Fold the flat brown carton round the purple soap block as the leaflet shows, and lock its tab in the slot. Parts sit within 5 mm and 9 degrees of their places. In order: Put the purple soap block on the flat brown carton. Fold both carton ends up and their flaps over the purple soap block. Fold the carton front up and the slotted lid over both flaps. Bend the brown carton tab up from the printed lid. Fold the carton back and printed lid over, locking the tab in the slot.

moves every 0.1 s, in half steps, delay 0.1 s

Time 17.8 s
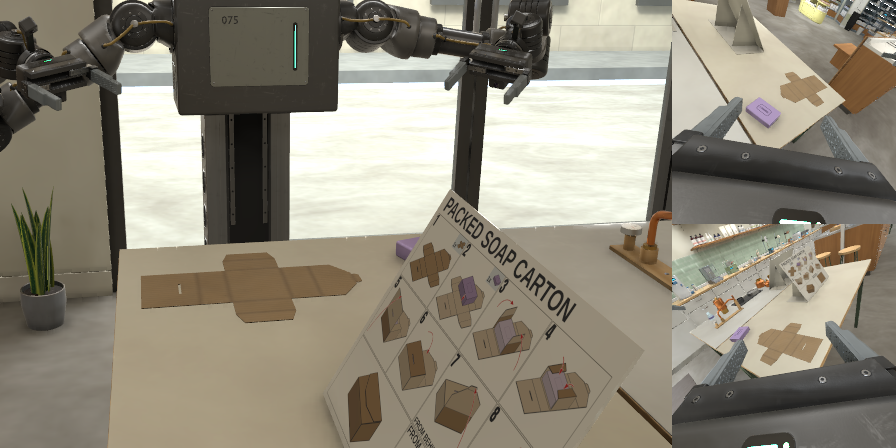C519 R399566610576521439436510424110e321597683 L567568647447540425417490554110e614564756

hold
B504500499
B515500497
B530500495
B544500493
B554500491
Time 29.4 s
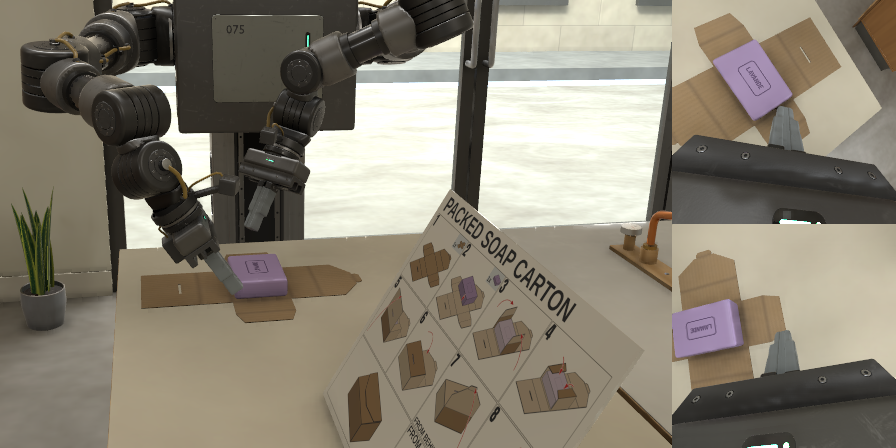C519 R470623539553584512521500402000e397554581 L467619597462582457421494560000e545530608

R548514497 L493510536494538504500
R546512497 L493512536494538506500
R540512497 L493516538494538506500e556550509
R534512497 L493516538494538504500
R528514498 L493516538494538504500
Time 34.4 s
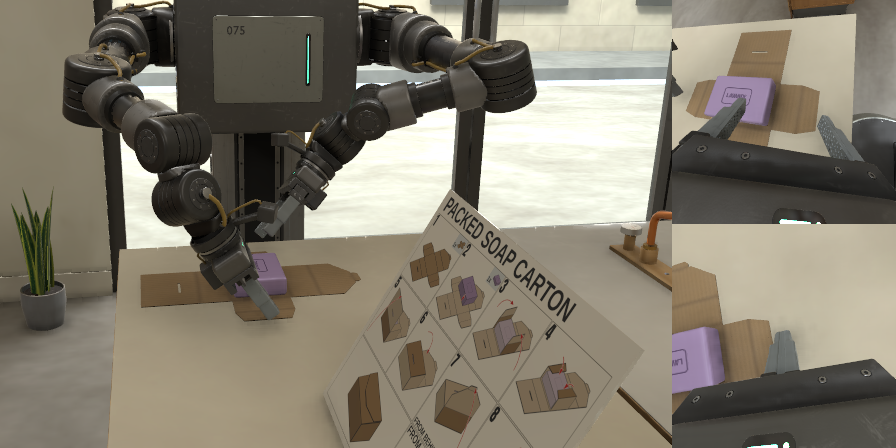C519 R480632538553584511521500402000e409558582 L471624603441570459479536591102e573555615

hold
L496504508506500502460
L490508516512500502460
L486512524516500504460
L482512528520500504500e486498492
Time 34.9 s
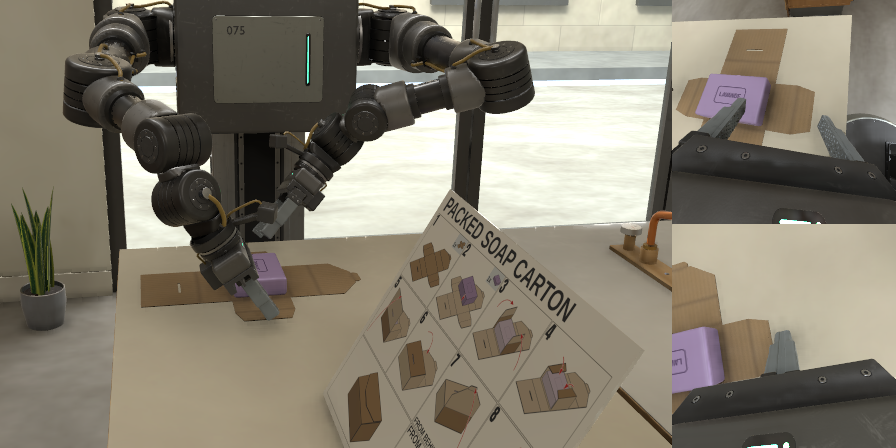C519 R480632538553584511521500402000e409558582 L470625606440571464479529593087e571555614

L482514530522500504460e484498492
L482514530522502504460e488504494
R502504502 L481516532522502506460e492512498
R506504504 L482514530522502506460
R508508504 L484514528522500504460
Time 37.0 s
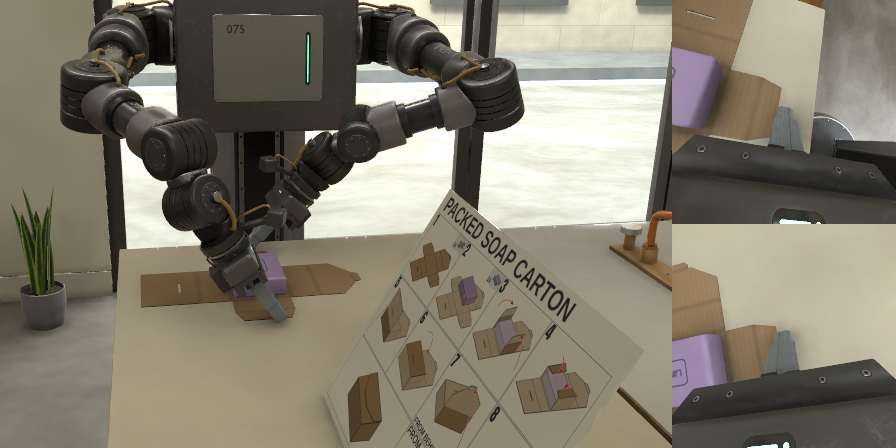C519 R483635542553584511521499402000e408561582 L463635615434574487479499598000e568563614

R498498504 L500496492
R498494504 L502492492
R500486506 L502484492
R500478508 L502480490
R498476510 L502476488
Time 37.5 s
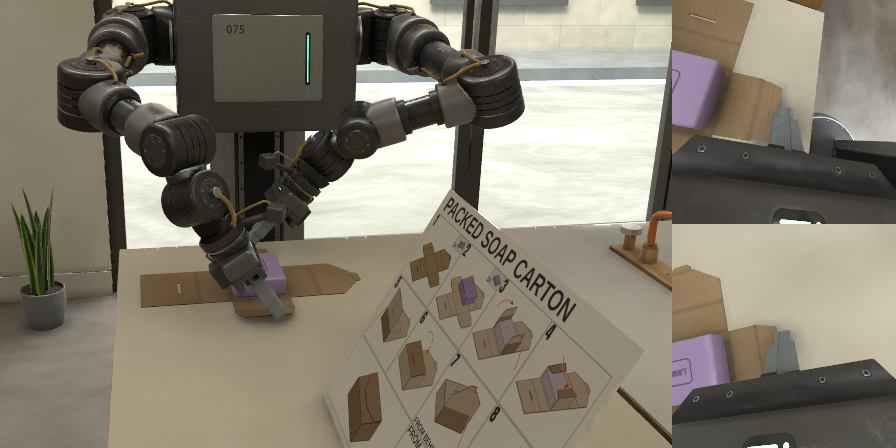C519 R483632543553584511520500402000e406559582 L463632614434574486479499598000e568560613

R498474510 L502474490
R498480506 L502480494
L500490498
R502504492 L498504510
R504514480 L496514520
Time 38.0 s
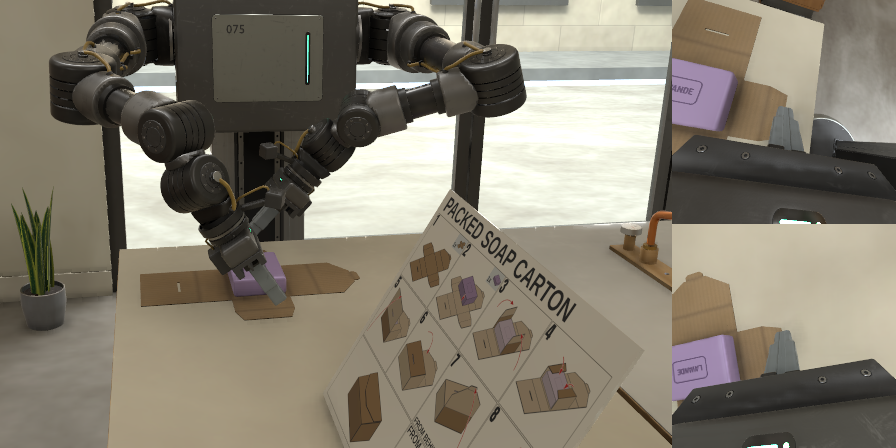C519 R483629543553584511521500402000e405558582 L463629614435574486478500598000e568557613

R504526480 L496528520
R504532488 L498532514e496528502
R500524494 L500524508
hold
hold
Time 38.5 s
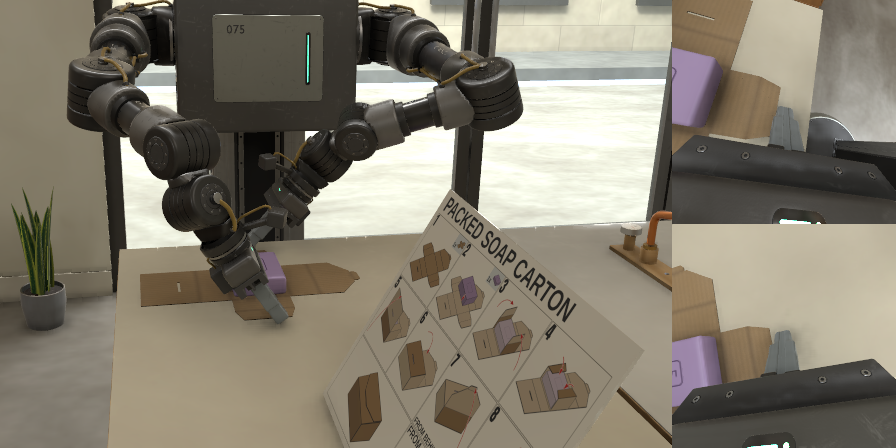C519 R483635540553584512521500402000e411560582 L463635617435574486478500598000e567562613

hold
R500502506 L498502500
R500504512 L498504500
R498504514500498500500 L498504498
R498502512 L500500496
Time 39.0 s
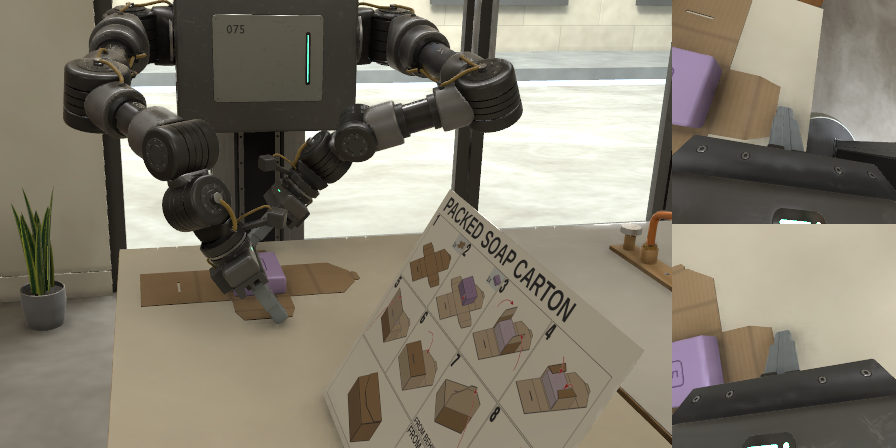C519 R483635542553584512521500402000e409561582 L463635617435574486479500598000e567563613

R498500510e490508500 L500500494
R498500506e492510502 L500500494
R498500506500500500500
hold
hold
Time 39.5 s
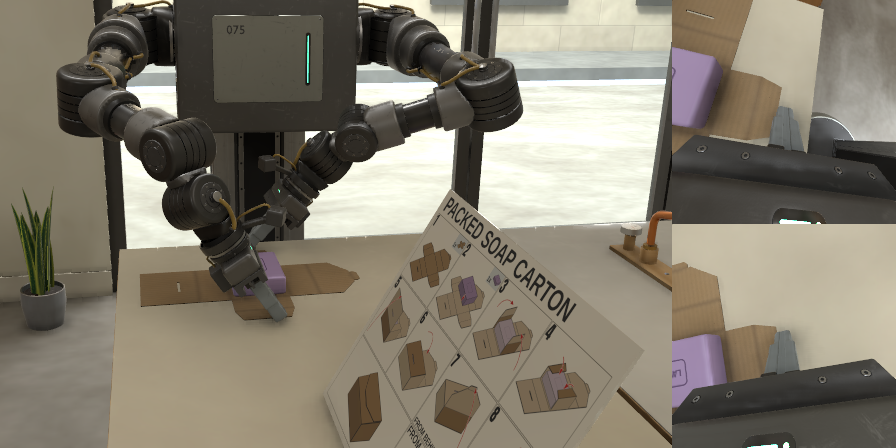C519 R483635543553584511521499402000e407562582 L463635616434574486479499598000e567563613

hold
R500500504
R500498504 L500498494
R500496504 L500496494
R500494504 L500492494
R500492506 L502490494
R500490506 L502490494
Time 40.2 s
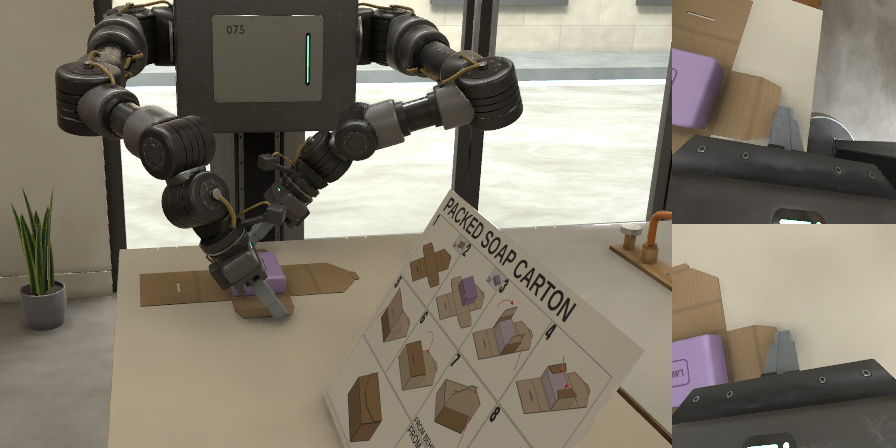C519 R483634543553584511521499402000e406561582 L463634616434574487479499598000e567561613

hold
hold
hold
R500498504 L500494496
R500492506 L502488494
R500488508 L502484492
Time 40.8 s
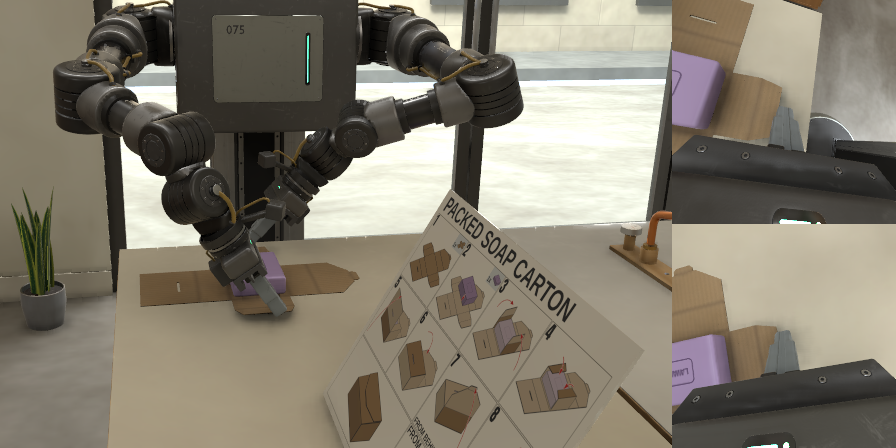C519 R483633543553584511521499402000e405561582 L463633616434574486479499598000e567560613

R498486508 L502484492
R498486510 L502484490
R498488510 L502486490
R498490510 L502490490
L502492492
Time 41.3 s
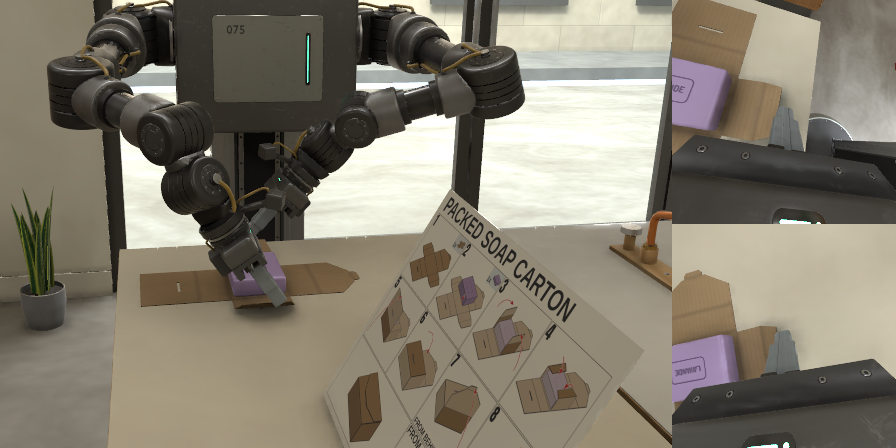C519 R483629545553584511521499402000e403559582 L463629615434574486479499598000e568556613

R500496504
hold
hold
hold
hold
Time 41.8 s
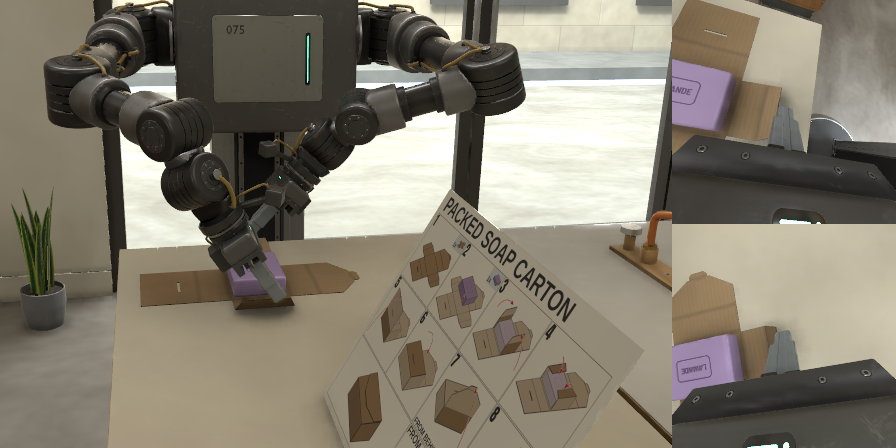C519 R482628546553584511521500402000e403559582 L463628614435574486479500598000e568556613

R502504494 L498504506
R502508488 L498510512
R504516484 L496518516
R504522486 L496524516
R502526490 L498526512
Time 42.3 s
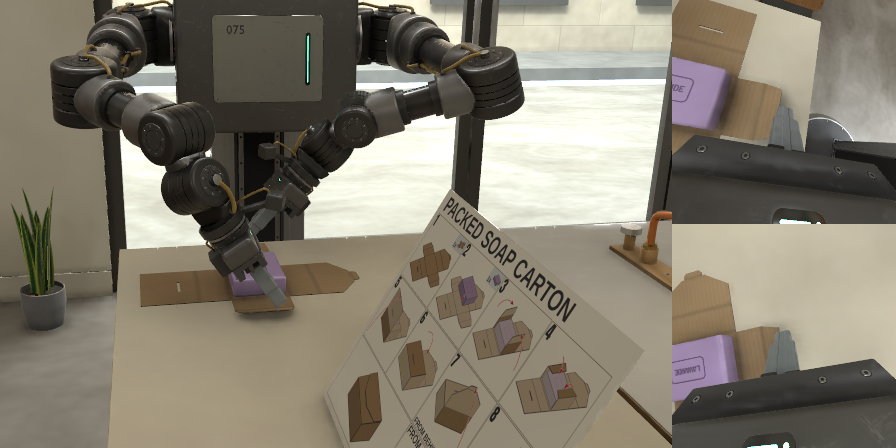C519 R483631543553584512522500402000e407560582 L463631616435574486479500598000e567560613

R500524496 L500526504
R498516506 L502514494
R496502512 L502500488
R496486512 L502484488
R498474510 L502474488
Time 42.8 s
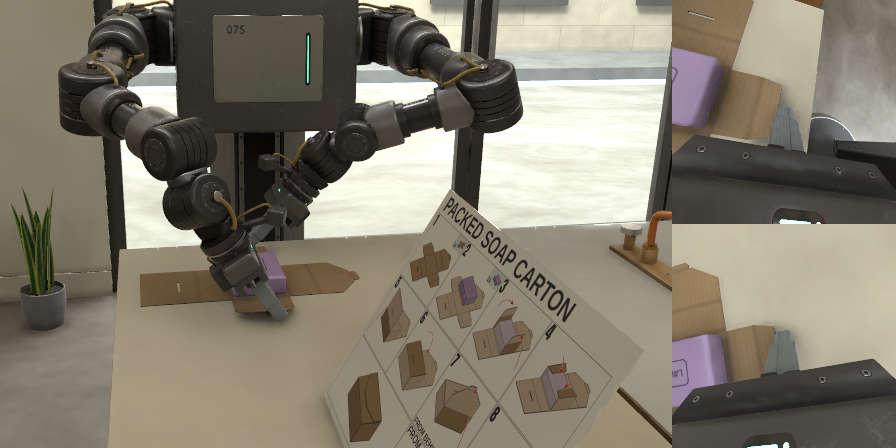C519 R483634544553584511521500402000e406561582 L463634616434574486479500598000e568562613

R496466518 L504468482e498458496
R494464526 L506466474e502452496
R491468534 L507468466e506462500
R493474532 L506472470
R494488506 L502478500
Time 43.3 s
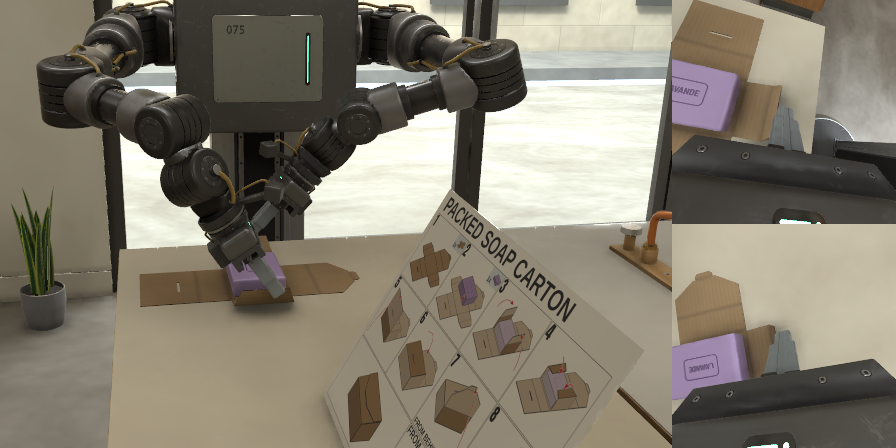C519 R482626550553584511521499402000e397558582 L464626610435574486478500598000e569552613

R496504474 L498484530498500500540
R495516458 L503486534486500498540
R495520460 L512486518474500494540
R493522468 L520494492468500491540
R494522476 L522502470468500491540
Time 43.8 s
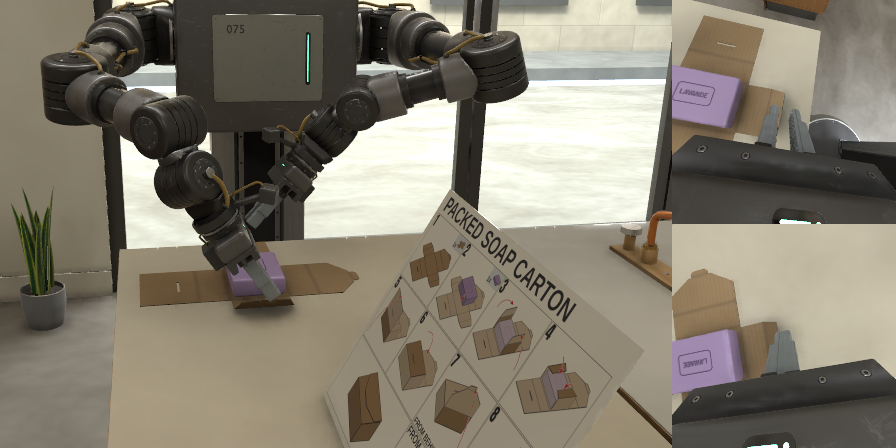C519 R480628543553584512522500402000e404558582 L466622614437574477479512597031e568550613

R498522486 L525510456468500493540
R500516494 L525512454468500493540
L516508470480500496535
L504502490492500498500
hold
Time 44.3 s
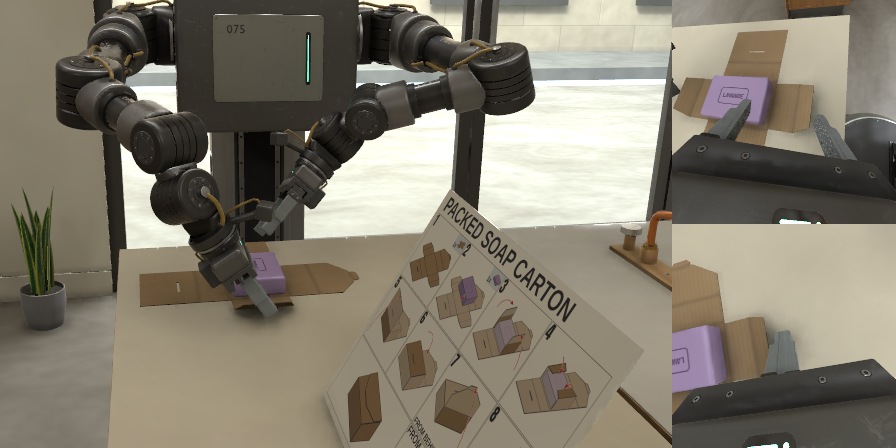C519 R480632540553584512522500402000e406559582 L471624605440569460480535591101e572556615

R500500500
R500502500 L500504500
R498506506 L502520494e504518504
R494510510 L502534488e508534508
R494508514 L502528482
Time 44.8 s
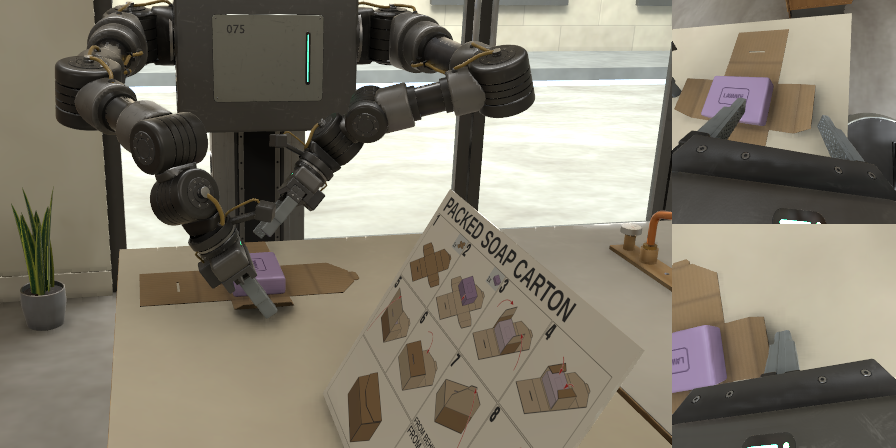C519 R479633541553584512521500402000e405560582 L471627604440570460480536591102e573560616

R494502516 L502510482
R496488518 L504486482502500500500
R496476518 L504472484504500500500
R496468522 L504466478506500502500
R494466528 L504466472508500502500
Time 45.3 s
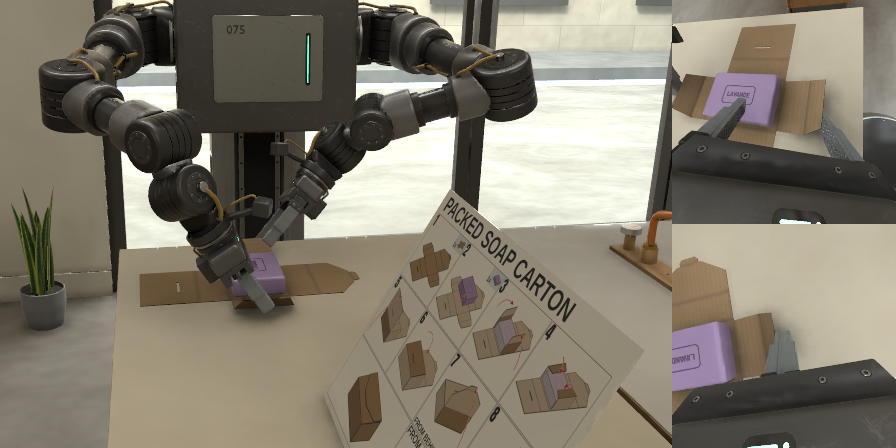C519 R478631545553584511521500402000e398560582 L472626600440570461480534592102e574556616

R491464534 L507468468510500502500
R491466540 L507470466510500502500
R491470544 L509474462506500502500
R491476544 L511480458504500502500
R491484544 L513488454e504484500
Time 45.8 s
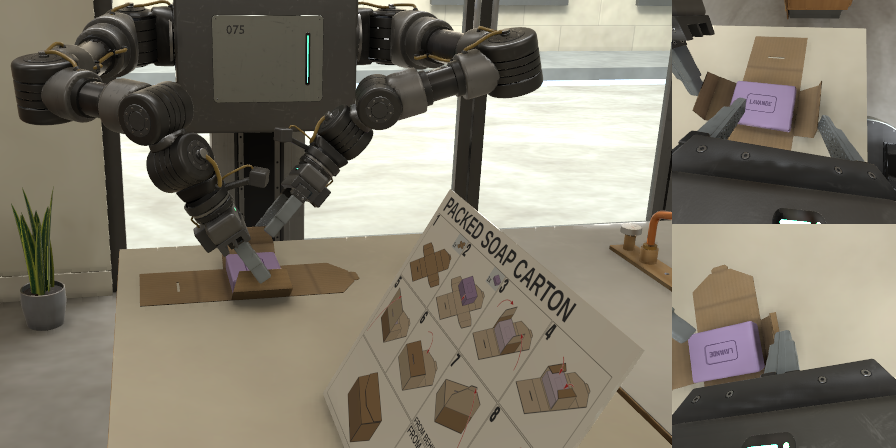C519 R476622555553584511521499402000e388558583 L473618591439572467480527594102e576548617

R489494544 L511496454
R491502540502500500500 L509504460502500500500
R493508532 L507510466504500500500
R496510522 L506514476508500502500
R498510514 L504516484512500502500
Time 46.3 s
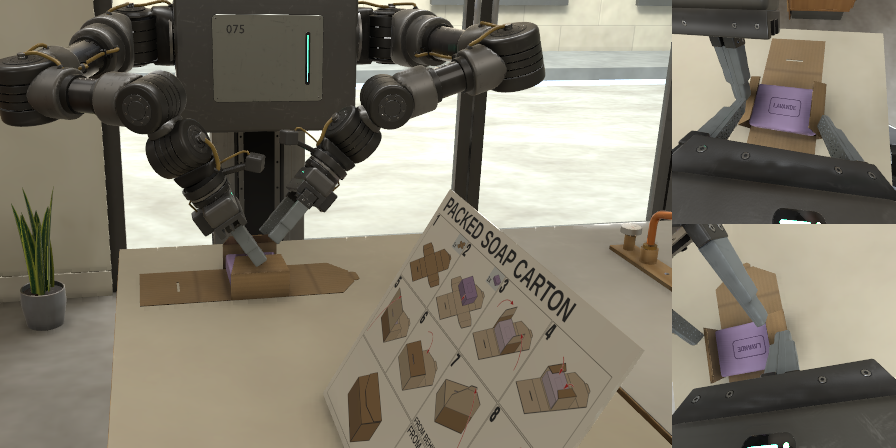C519 R474622565553584511521500402000e382560584 L476618580438572469480524595102e576548616

R498510508 L504518490518500504500
R500508504 L502518494520500504500
R500506500 L500516500522500504500
L498512504520500504500
R500502500 L498510504518500504500
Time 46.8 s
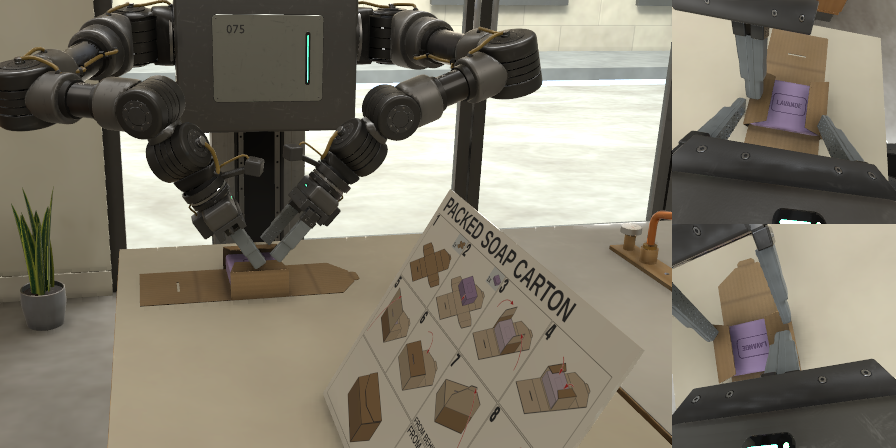C519 R473623566553584512521500402000e381561584 L476622579435574481479506598102e575550616

R498498500 L500510502516500502500
R488482494 L500506500510500502500
R470468488500500502540
R434480491496500514540
R400502500494500528540
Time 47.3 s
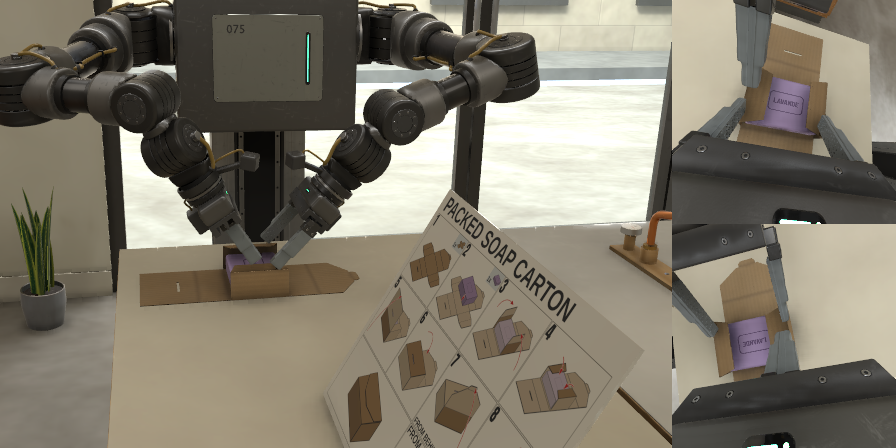C519 R469619565552585511521500402003e377557585 L476623579434574488479497598102e575551616

R382518506493500534540e456460511
R376522508493500536540e456446509
R376524508491500536540e460444513
R380524508491500536540e470444514
R386526508493500536533e478444512
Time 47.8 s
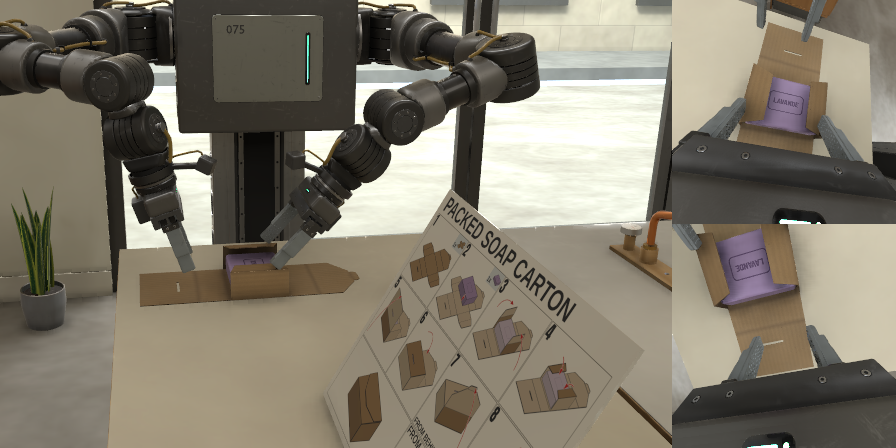C519 R439624567525597505521499402075e366544588 L476623579434574488479497598102e574551616

R398528508495500534500e488460508
R430532505496500526500e496482502
R460544503496500518500
R484546502498500512500
R496536498498500508500
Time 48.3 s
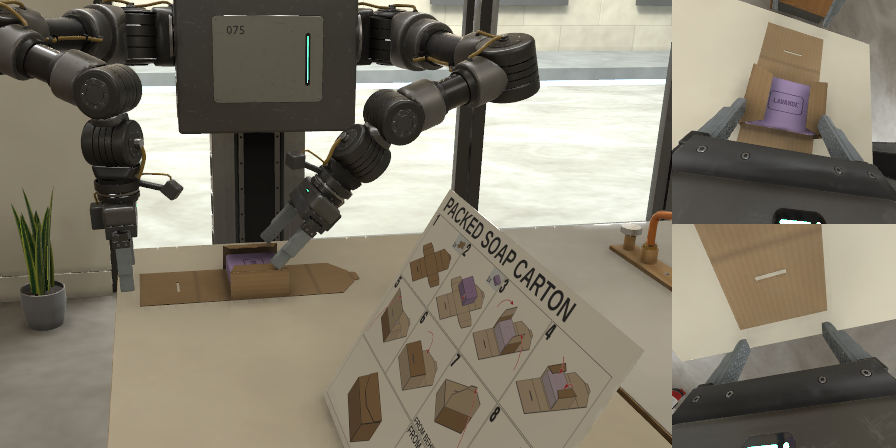C519 R419633568502600500521500402101e366542589 L476623579434574488479497598102e575551616

R500522500
hold
hold
hold
R508504500
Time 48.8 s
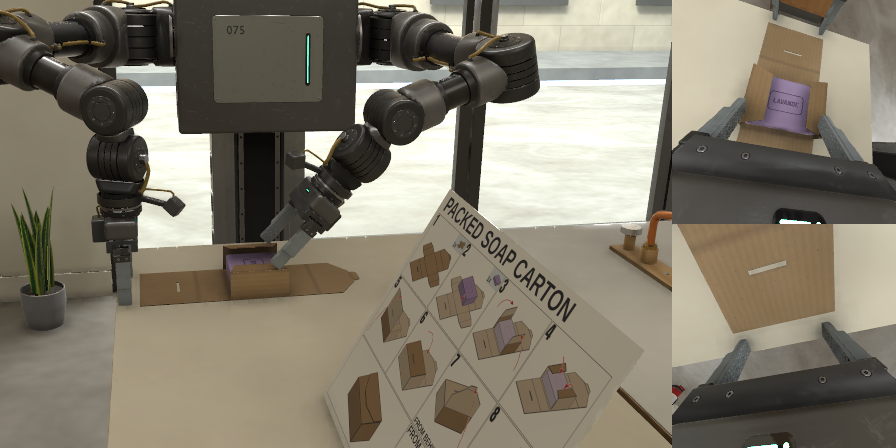C519 R419636568500600500521500402101e368543588 L476623579434574488479497598102e575552616

R516502500
R522502502
R518502502500500500500
R510502502
hold
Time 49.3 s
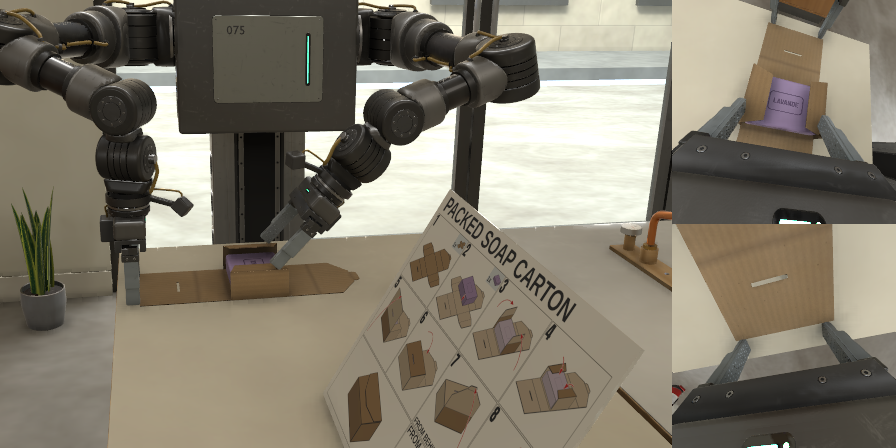C519 R422636569499600500521500402101e370543587 L476623579434574488479497598102e575551616

hold
R506498500
R506496500
R506494500
R506490500
R508480500e504476500
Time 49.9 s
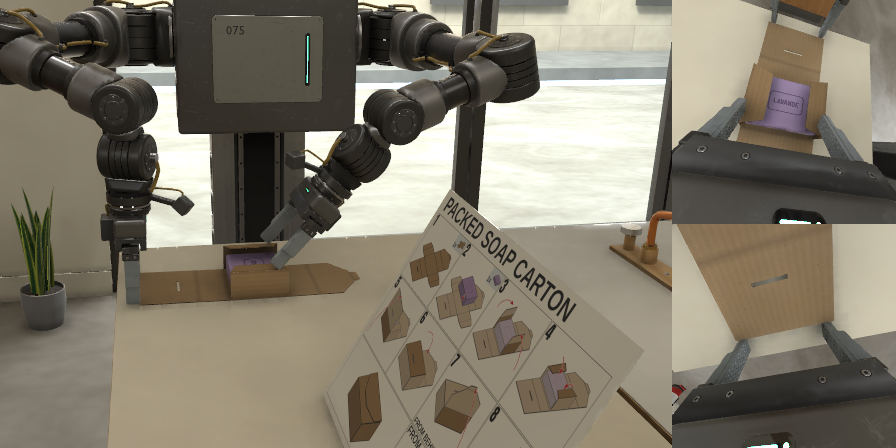C519 R422636569499600500521500402101e371543587 L476623579434574488479497598102e575551616

R510468500e504458502
R516460502e508458502
R520460504e506468502
R526456502e512470500
R524462502502498496500e508468502
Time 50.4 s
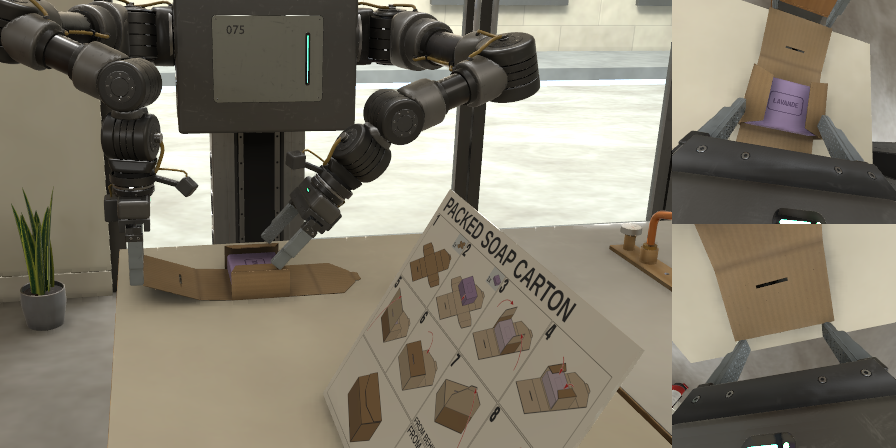C519 R425626569499600500521500402101e373534587 L476623579434574488479497598102e575551616

R500484498504498482500e462492515
R472512494507500468500e407522533
R460538491509500462500
R472550494509500462500
R492548498509500460500
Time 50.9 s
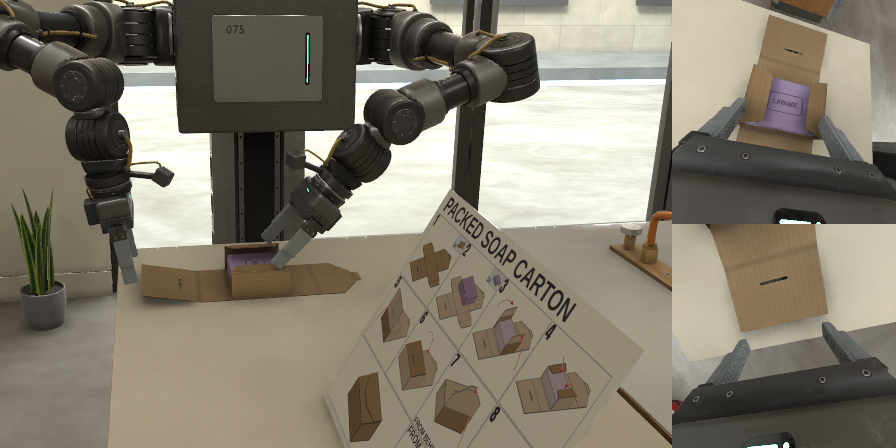C519 R421630569523597505521500402101e356540594 L476623579434574488479497598102e575551616

R504536498509500464500
R504520500504500476500
R502508500
hold
hold
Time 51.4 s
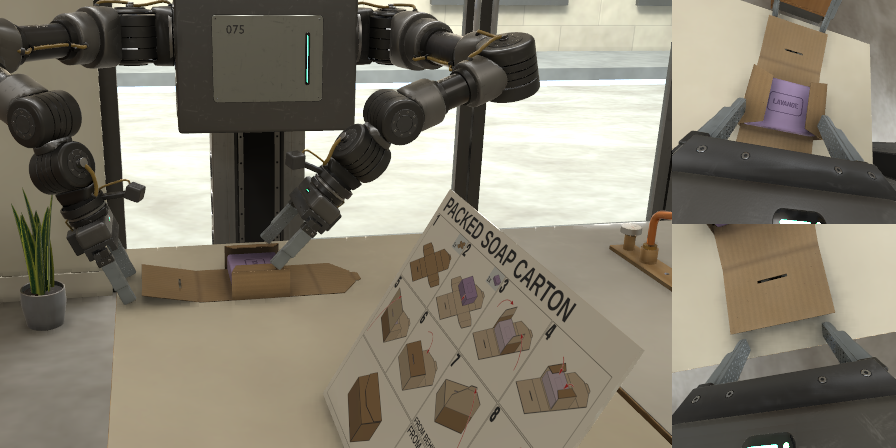C519 R421635568540591508521500402101e349547598 L476623579434574488479497598102e575551616

hold
R512500502
R524496504502500498500
R526476504502500494500
R520456502502500490500
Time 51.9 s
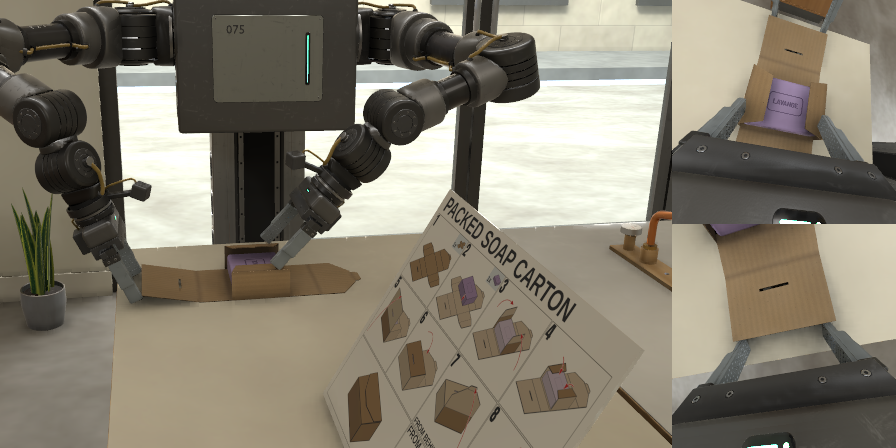C519 R425633569541591509521500402101e350547597 L476623579434574488479497598102e575551616

R524438504502500486500
R534432507504500486500
R544434511504500486500
R552440511504498486500
R558456511502500486500
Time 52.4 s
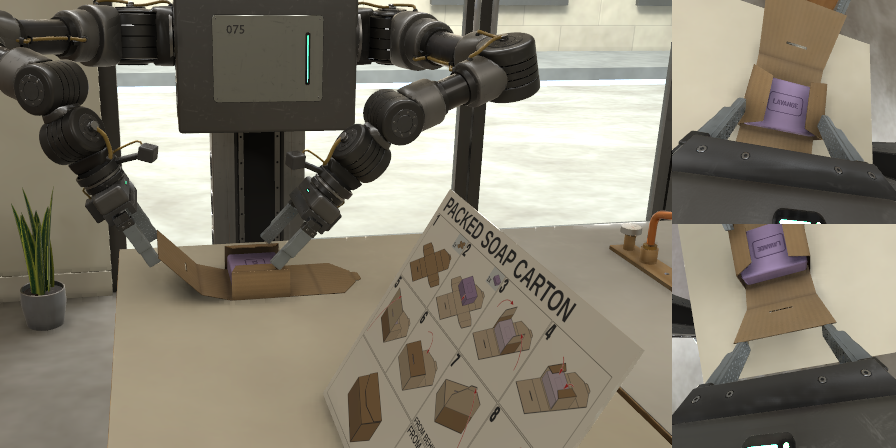C519 R434617571552585511521500402101e348542598 L476623579434574488479497598102e575551616

R562470513502500488500e518494488
R564486515
R566496515
R566506513
R564512513
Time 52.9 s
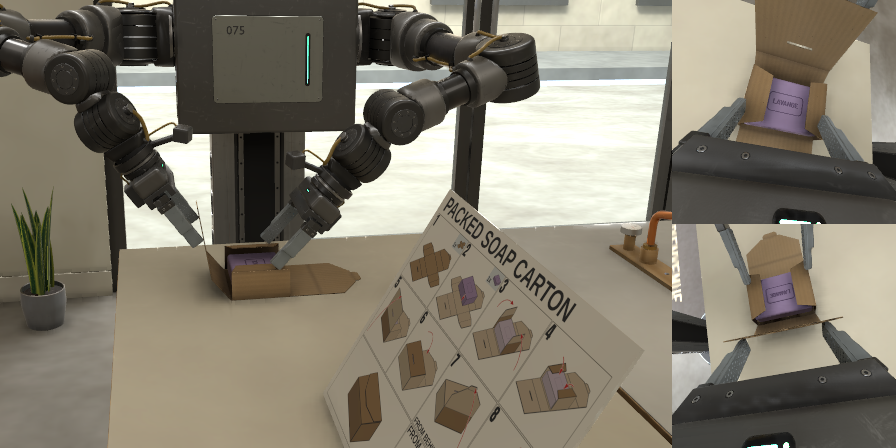C519 R451614575556582512521500402101e357542593 L476623579434574488479497598102e575551616

R560516513
R554520511
R544522509
R536520507
R526518506
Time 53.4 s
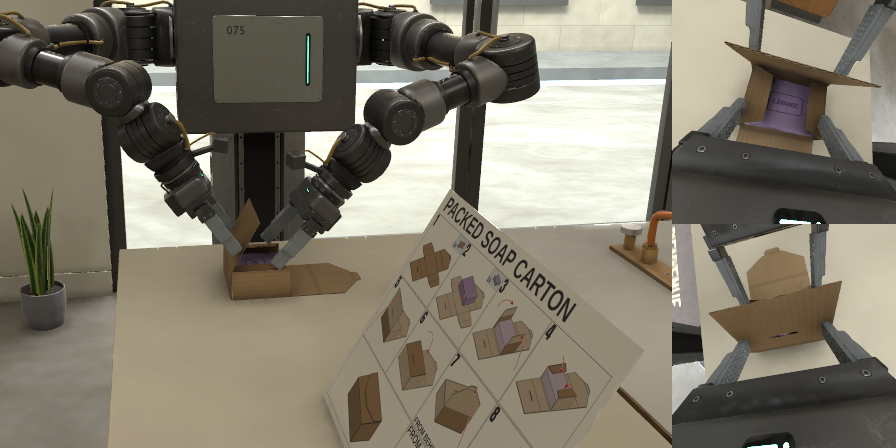C519 R463618577556582512521500402101e366545589 L476623579434574488479497598102e575551616

R516514504
R508510502
R506508502
L500500500
R504506500 L504494502
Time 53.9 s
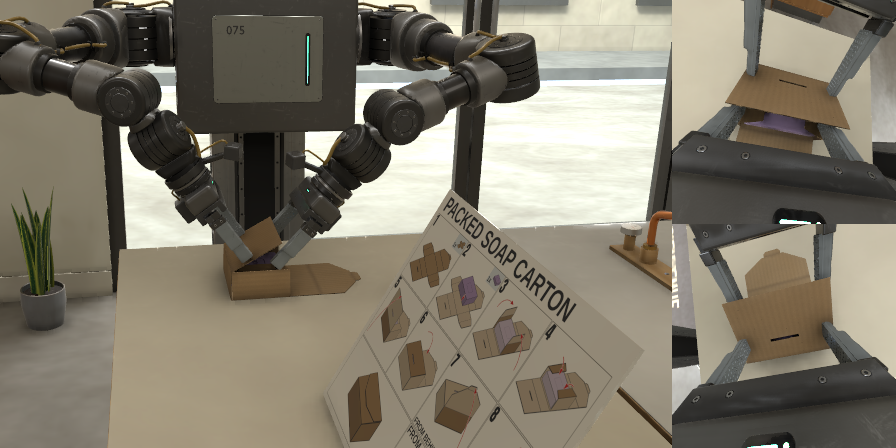C519 R466621578556582512521500402101e369548587 L476623579434574488479497598102e575551616

R504506500 L524488506
R506510502 L546484511500500500460
R506512502 L568486515496500506460e565490539
R506514502 L576492521494500512460
R504516500 L580502523494500516500
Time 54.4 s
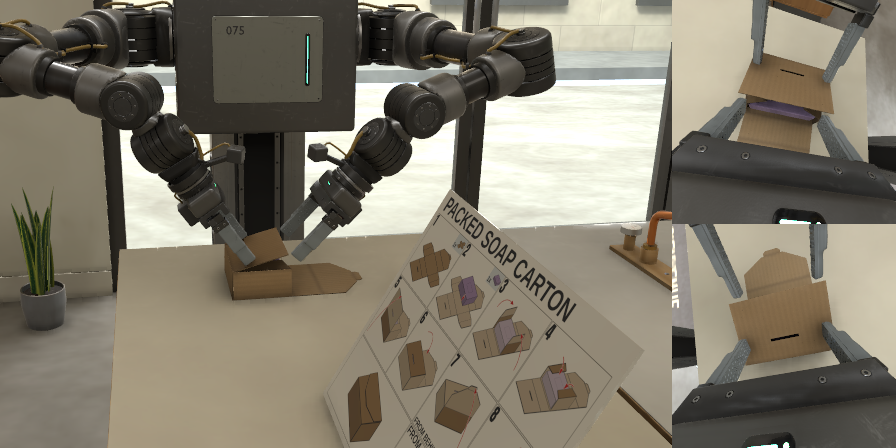C519 R467622578556582512521500402101e370549587 L488620582431571486479499598086e587550623

R502516500 L580514521494500516463
R500512500 L576530519494500516500
R500512500 L570542515496500516500
L558544513498500512500
L544536509498500510500
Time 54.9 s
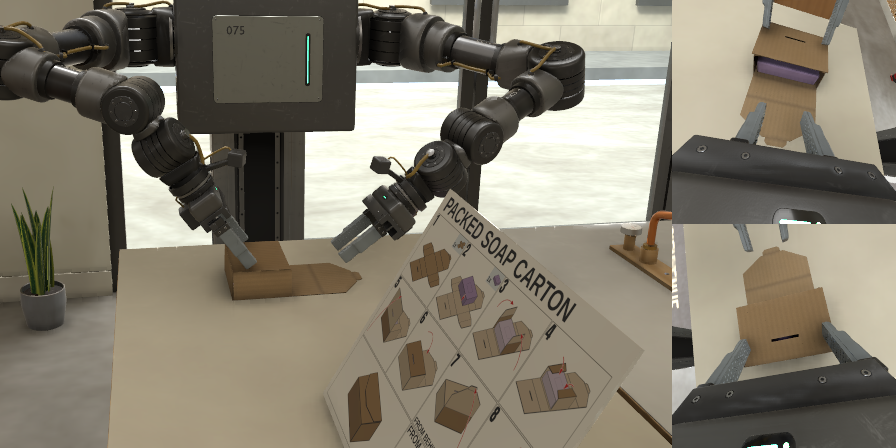C519 R467623578556582512521500402101e370550587 L507628587422561483479500598049e603559639

L524520504
hold
L500500498
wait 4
L500500496
hold
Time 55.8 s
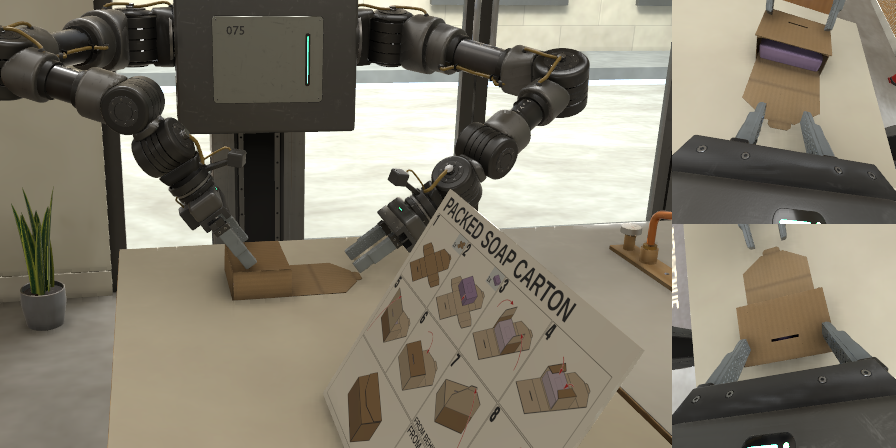C519 R467623578557582512521500402101e370550587 L510630588421559483479500598049e605562642

hold
hold
R500504500
R498498500e500488498
R496494500
R496494500
